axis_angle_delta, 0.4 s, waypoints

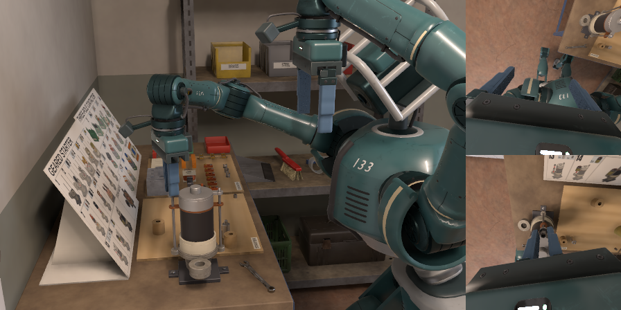R 491 -58 209, 0 0 -100, 27 -96 0, 17. L 263 188 417, 0 0 -100, 0 -100 0, 110. Base. Camera 502 987 625, -13 -94 -32, -99 14 -1

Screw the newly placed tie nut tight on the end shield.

right position: 0.0 0.0 0.0; rotation: 0.00 0.00 -1.00 19.0; gripper: 0.7
left position: 0.0 0.1 0.1; rotation: 0.97 0.21 -0.09 0.2
base: -0.1 0.0 0.0
